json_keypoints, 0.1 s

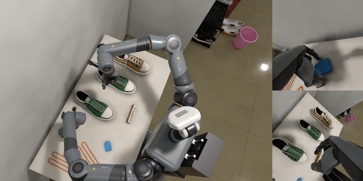R 493 -71 333, -14 56 -81, -6 -83 -56, 16, tips 17 24 124, 25 68 125, 6 44 75, -13 40 67. L 583 252 17, -11 9 -99, -50 -86 -2, 39, tips 17 -8 124, 27 -84 125, 6 -44 75, -13 -40 67. Base. Camera 227 271 1452, 9 -34 -93, -84 -53 11
{"right": {"points": [510.6, -139.0, 431.0, 494.5, -56.6, 343.4, 492.5, -86.0, 323.4], "thumb": [17.1, 23.7, 124.0], "index": [25.4, 68.0, 125.1], "middle": [5.6, 43.7, 75.5], "ring": [-13.1, 40.2, 67.0]}, "left": {"points": [596.3, 240.9, 135.9, 567.7, 226.3, 16.5, 597.6, 277.6, 17.8], "thumb": [16.6, -8.1, 123.6], "index": [27.0, -84.2, 125.0], "middle": [5.6, -43.7, 74.6], "ring": [-13.1, -40.2, 67.1]}, "base": [0.0, 0.0, 0.000]}

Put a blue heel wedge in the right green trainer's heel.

{"right": {"points": [510.6, -139.0, 431.1, 494.5, -56.6, 343.6, 492.5, -86.0, 323.5], "thumb": [17.1, 24.0, 124.0], "index": [25.5, 67.9, 125.3], "ring": [-13.1, 41.0, 66.5]}, "left": {"points": [596.4, 240.8, 135.6, 568.3, 227.1, 16.3, 597.2, 276.7, 17.6], "thumb": [17.0, -10.2, 123.6], "index": [26.5, -80.7, 125.0], "middle": [5.6, -43.7, 74.5], "ring": [-13.1, -41.0, 66.6]}}
